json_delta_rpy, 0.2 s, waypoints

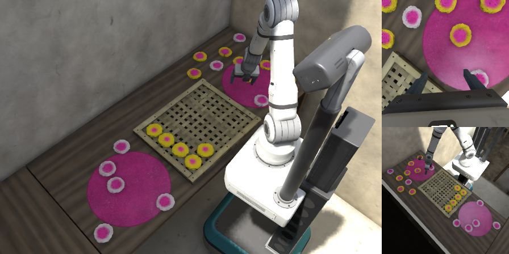R 395 -295 92, 20 -15 -97, -80 -60 -8, 90. Base. Camera -155 822 1360, 36 -47 -80, -79 -62 1

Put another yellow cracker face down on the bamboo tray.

{"arm": {"position": {"x": 11.3, "y": -54.2, "z": -8.6}, "rotation": {"roll": -7.1, "pitch": -3.0, "yaw": 0.2}}, "base": {"forward": 0.1, "left": 0.0, "turn_left": 0.0}}
